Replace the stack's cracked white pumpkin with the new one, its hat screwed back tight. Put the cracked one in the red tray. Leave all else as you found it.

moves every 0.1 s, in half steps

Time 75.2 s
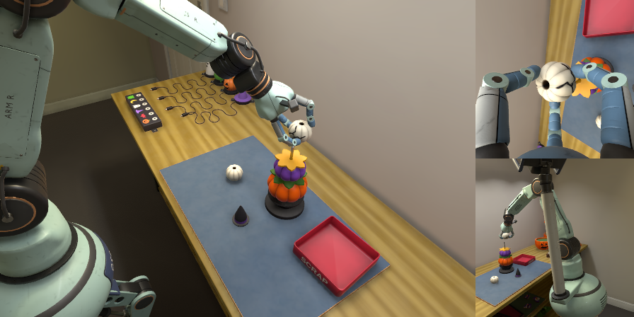C542 R536609395565576501424565499049t500470646i529517646m471517646e429518359

R559500424500508502500
R566512417500508502500
R566512417500508502500
R566514417500508502500
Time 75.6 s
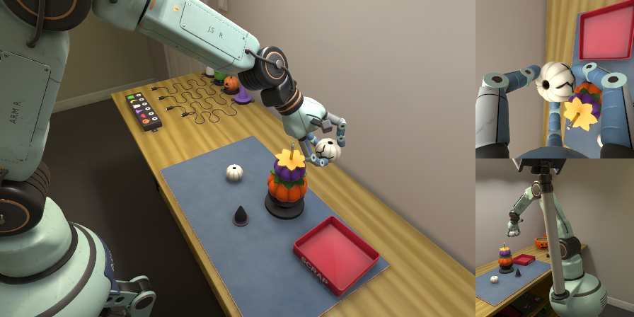C542 R550611377564577498423564503049t500470646i529517646m471517646e436521356

R564518419500508502500
R563528421500510502500
R559538424500510502500
R552556433500510502500
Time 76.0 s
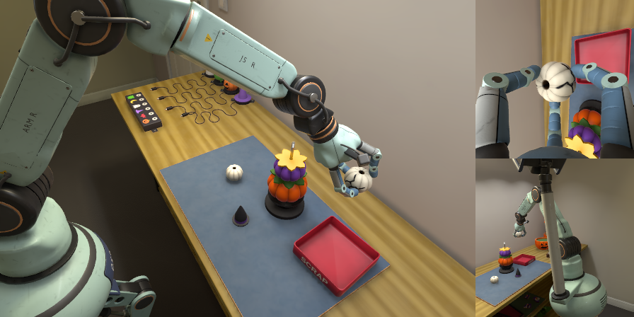C542 R564619360561579494422562509049t500470646i529517646m471517646e448527352

R545570443500510500500
R533586457500510500500
R521598474500510502500
R511602489500510502500
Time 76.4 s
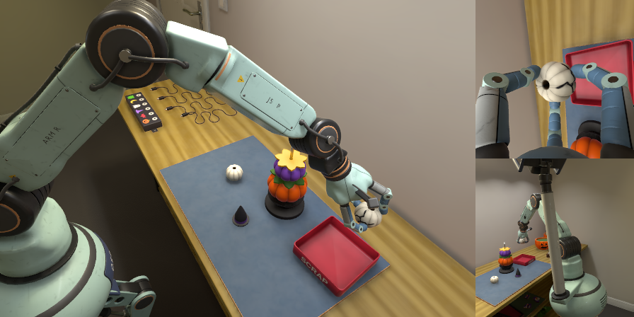C542 R570639351559580489422560515049t500470646i529517646m471517646e460538351

R504602496500508502500
R500602500500508502500m517489493
R500598500500508502500
R500588502
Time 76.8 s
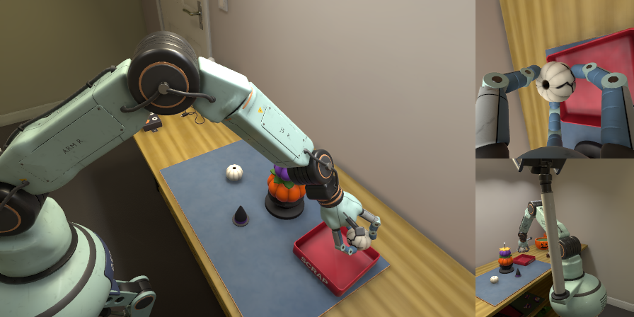C542 R570661351557581485422559520049t500470646i528517646m471517646e469551353

R500572502500502500500
R500560500500502500500
R500550500
R500536500
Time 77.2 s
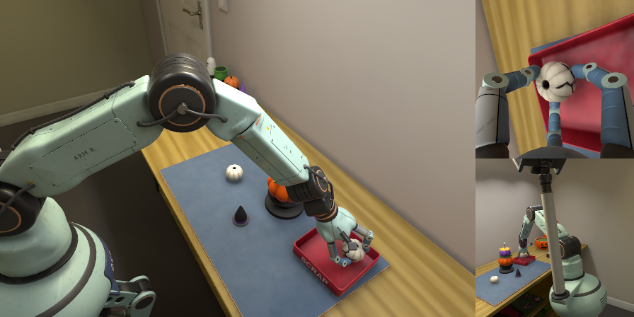C542 R570674351557581485422559520049t500470646i528517646m471517646e474560354

R500522500
R500516500
R500514500
R500508500
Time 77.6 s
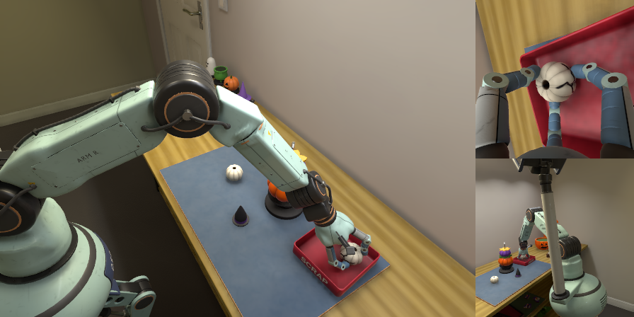C542 R570677351557581485422559520049t500470646i528517646m471517646e476563354

R500502500
hold
hold
Rt500507498i492496498m509494498
Rt500501500i499500500m501500500
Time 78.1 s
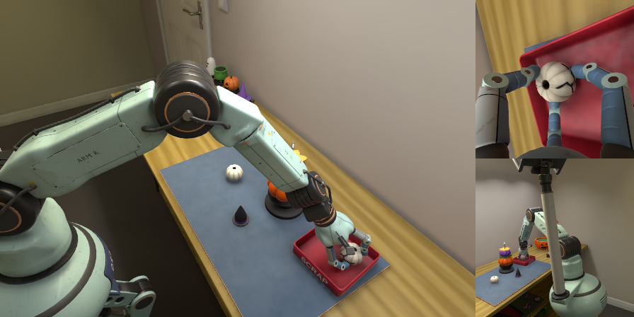C542 R570677351557581485422559520050t500470647i529517646m470517647e476563354

Rt500498500i502501500m498501500
Rt500496500i504502500m497502500
Rt500490500i507504500m493504500
Rt500490500
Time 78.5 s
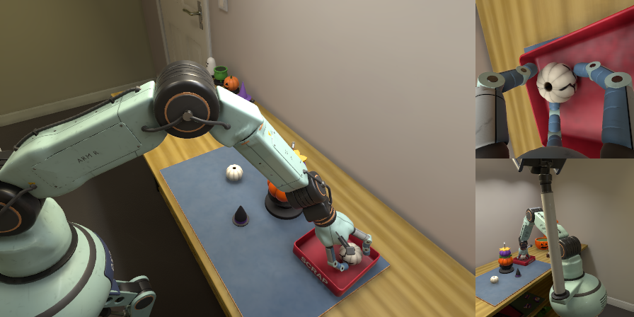C542 R570677351557581485422559520063t500462647i534520646m465520647e476563354

Rt500494500i503501501m497502500
hold
Rm501500500
hold
R498492502
R492478503
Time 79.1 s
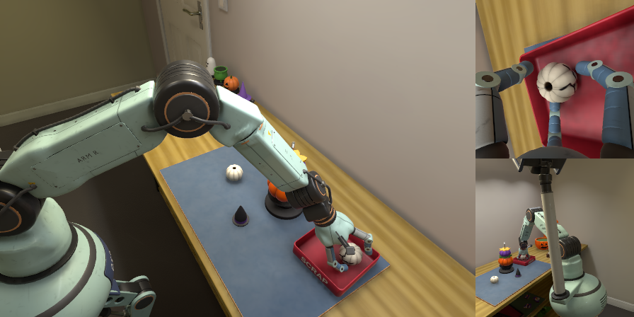C542 R570676351557581485422559520067t500458647i536521647m464521647e475562354

R481460504
R473440507
R462432512
R450432516500498500500
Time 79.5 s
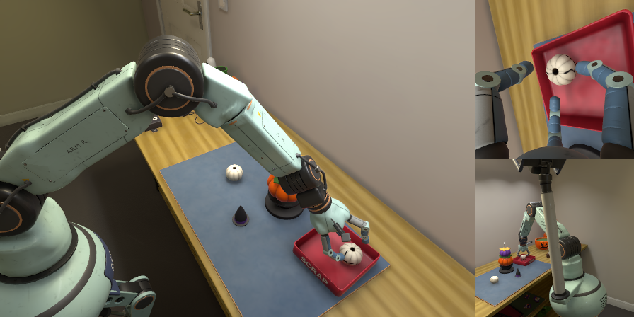C542 R564664353557581485422559520067t500458647i536521647m464521647e469551355

R435442525500496500500
R421454535500494500500
R411462542500492500500
R406468544500490500500
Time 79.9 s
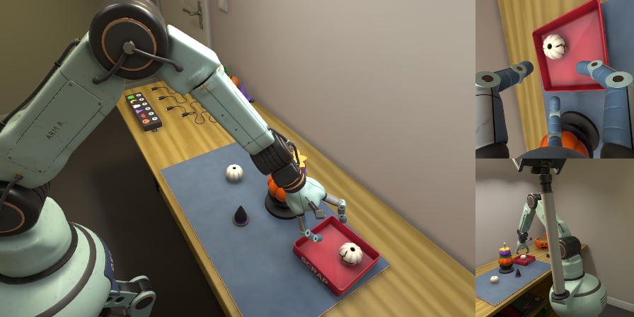C542 R548653360558580488422560517067t500458647i536521647m464521647e457536357

R404470543500490500500
R406470544500492500500
R406472546500492500500
R406476548500490500500
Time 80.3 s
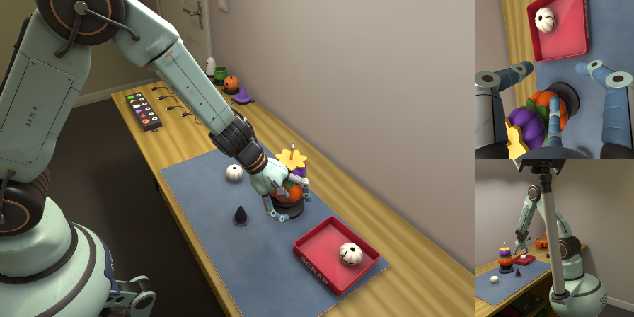C542 R527646370560580491421561511067t500458647i536521647m464521647e442525359

R409482552500490500500
R411488558500490500500
R416496563500490500500
R419506571500488500500
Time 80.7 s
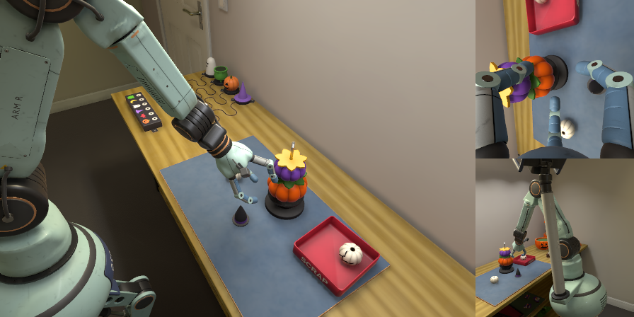C542 R508643382561579496421562505067t500458647i536521647m464521647e431519361

R429518576500484500500
R437526579502478498500
R442536582502476498500
R450544583500476500500
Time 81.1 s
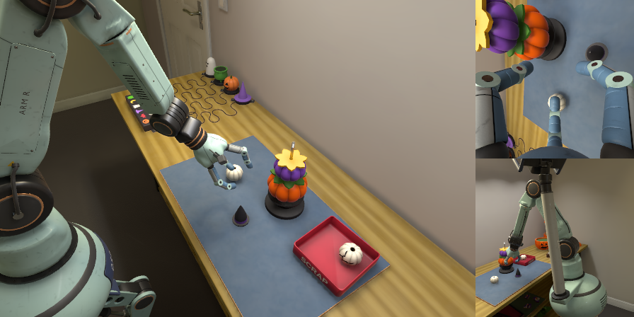C542 R493648400563578505422563494067t500458647i536521647m464521647e429521369

R460550584500478500500
R468556583502478498500
R473556577502480498500
R478550568502482500500
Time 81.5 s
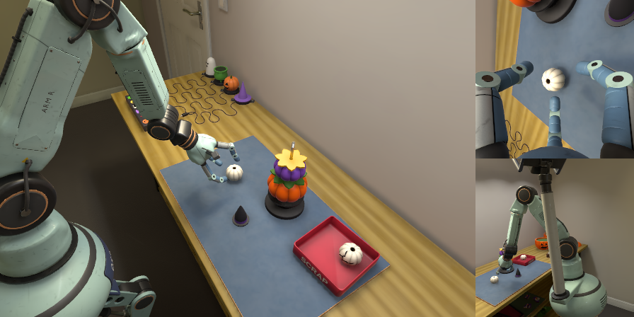C542 R486660418562577515425563481067t500458647i536521647m464521647e432530383

R484538554502486500500
R487526539500490500500
R494514521500494500500
R497506508
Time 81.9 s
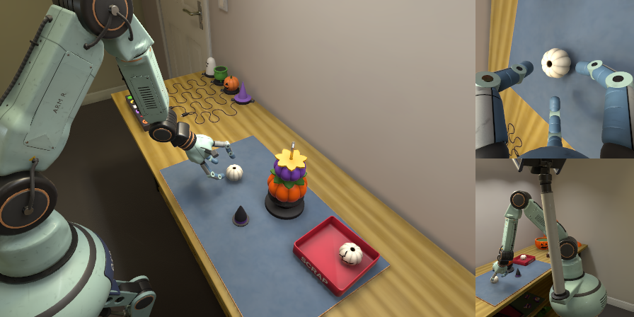C542 R483666427560577520427564476067t500458647i536521647m464521647e434535390

R500502500
hold
hold
R510510501t500498500i502501500m499501500
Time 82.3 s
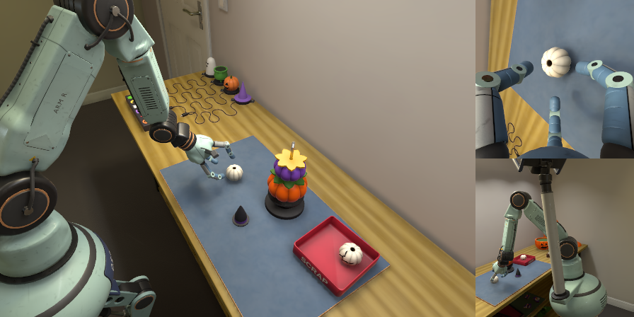C542 R483667427560577520427564476067t500458647i536521647m464521647e434535390

R520522502
R526530503t500499500
R526530505m499500500
R522528504
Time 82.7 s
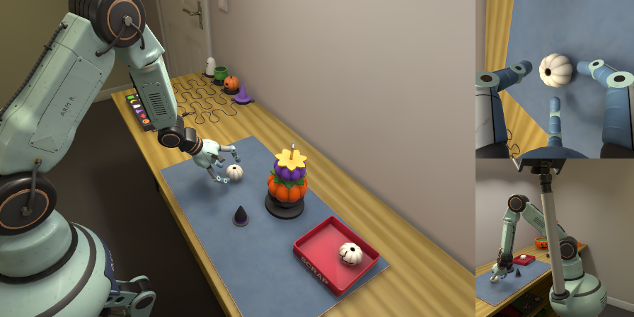C542 R488672428560577520427563476070t500457647i537521647m463522647e438541392

R519526506
R517524506
R515520506
R508512501
